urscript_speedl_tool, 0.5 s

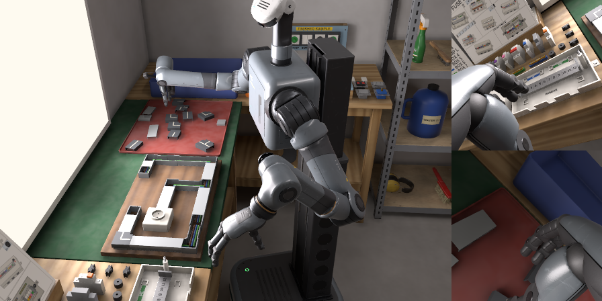R -317 956 1945, 0 99 -15, -5 15 99, 56, tips 17 11 123, 27 83 125, 6 83 125, -13 40 66. L -1 815 815, 0 100 0, 99 0 17, 96, tips 17 13 122, 29 -106 123, 6 -107 125, -18 -107 121. Base. Camera 1839, -2 54 84, 100 4 0

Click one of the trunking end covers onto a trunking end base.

speedl(in_tool([-0.072, 0.154, 0.014, -0.01, 0.06, 0.38]), a=5) # right
rq_move(107) # right
set_thumb([0.000, 0.000, 0.000]) # right
set_index([0.000, 0.000, 0.000]) # right
set_middle([0.000, 0.000, 0.000]) # right
set_ring([0.000, 0.000, 0.000]) # right
speedl(in_tool([0.000, 0.000, 0.000, 0.00, 0.00, 0.00]), a=5) # left
rq_move(0) # left
set_thumb([0.000, 0.000, 0.000]) # left
set_index([0.000, 0.000, 0.000]) # left
set_middle([0.000, 0.000, 0.000]) # left
set_ring([0.000, 0.000, 0.000]) # left
set_base([0.000, 0.000, 0.000])
